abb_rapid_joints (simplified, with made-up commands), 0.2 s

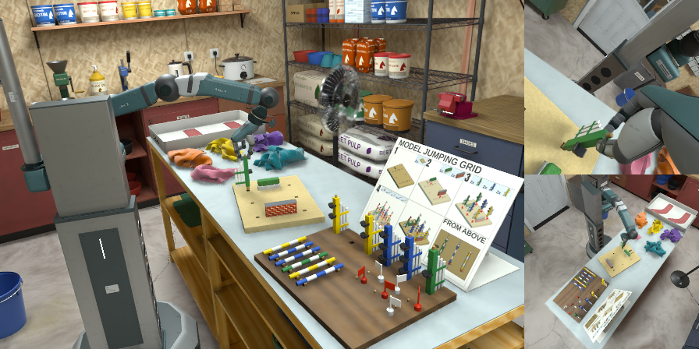R joints 104 66 40 110 166, -90 -552 160, 13 -5 -99, 6 100 -5, 3, tips 15 33 124, 16 58 125, 6 45 63. Torso joints 703. Base. Camera -1576 -331 684, 91 -17 -37, -21 -97 -7
MoveAbsJ [104.5,65.7,39.8,109.6,166.4], v10, fine, tool0;
g_MoveTo 3.1;
Set_thumb [15.2,33.4,124.0];
Set_index [16.0,58.1,125.2];
Set_middle [6.5,44.9,62.8];
Set_torso [703.0];
Set_base [0.0,0.0,0.0];

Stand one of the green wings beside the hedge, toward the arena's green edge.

MoveAbsJ [104.5,66.4,39.9,108.9,166.4], v40, fine, tool0;
g_MoveTo 0.0;
Set_thumb [16.9,49.1,118.3];
Set_index [18.7,42.7,119.5];
Set_middle [6.4,44.3,63.5];
